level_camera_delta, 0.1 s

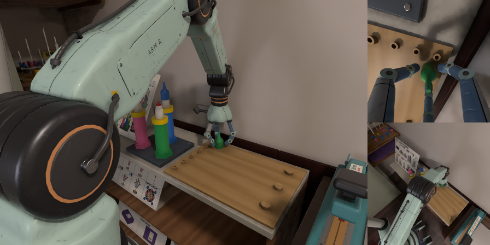R 115 411 762, 0 100 0, 83 0 56, 43, tips 0 -30 146, 25 15 146, -26 14 146. Base. Camera 448, -2 40 92, 100 5 0

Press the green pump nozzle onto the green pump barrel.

R500501500500500500498t500502500i498499500m502499500 B500500500
